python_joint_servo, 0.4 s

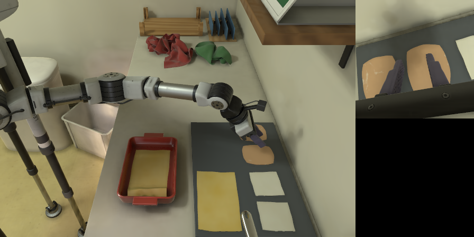R joints -63 84 77 54 117 59 -23, 906 477 946, 57 33 -75, 50 -86 0, 40. Torso joints 622. Base. Camera 1047 -235 1604, -42 64 -65, 84 55 0
arm.servo_j([-1.100, 1.474, 1.337, 0.944, 2.051, 1.030, -0.404])
arm.gripper.move(0.040)
torso.move(0.622)
base.move(0.000, 0.000, 0.000)

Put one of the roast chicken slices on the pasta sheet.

arm.servo_j([-1.098, 1.469, 1.340, 0.941, 2.057, 1.021, -0.406])
